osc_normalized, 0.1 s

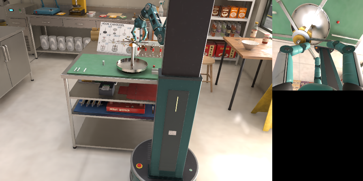R 416 255 1078, 1 0 -100, -33 -94 -1, 57, tips 0 -33 151, 33 19 152, -33 19 152. Base. Camera -1245 185 1558, 87 4 -49, 7 -100 4

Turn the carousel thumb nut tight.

[-0.018, 0.028, -0.001, 0.000, 0.000, 0.000, 0.19, 0.000, -0.009, 0.000, 0.000, 0.000, 0.000, 0.000, 0.000, 0.000, -0.002, 0.000, 0.000]
